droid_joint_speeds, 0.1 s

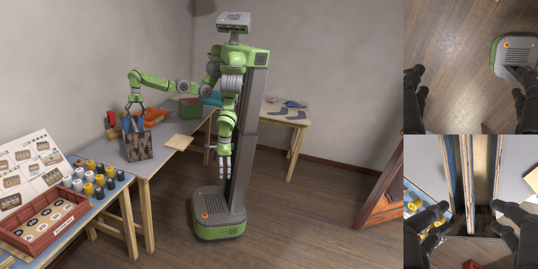R joints -13 29 63 18 139 131 -47, 628 -35 1074, 7 14 -99, -96 -24 -11, 60, tips 18 -38 146, 18 38 147, -18 38 147, -18 -38 147. L joints 72 -51 90 79 105 165 123, 168 473 1002, 0 0 -100, 0 -100 0, 126, tips 18 74 147, 18 -74 147, -18 -74 147, -18 74 147. Torso joints 768. Base. Camera 424 1271 1620, -16 -87 -47, -99 16 5

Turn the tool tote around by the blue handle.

[0.00, -0.09, 0.11, 0.02, -0.03, 0.05, -0.03, 0.52, 0.000, 0.000, 0.000, 0.000, 0.000, 0.000, 0.000, 0.000, 0.000, 0.000, 0.000, 0.000, 0.05, -0.05, 0.02, 0.04, 0.02, 0.00, -0.04, 0.00, 0.000, 0.000, 0.000, 0.000, 0.000, 0.000, 0.000, 0.000, 0.000, 0.000, 0.000, 0.000, 0.000, 0.000, 0.000, 0.00]
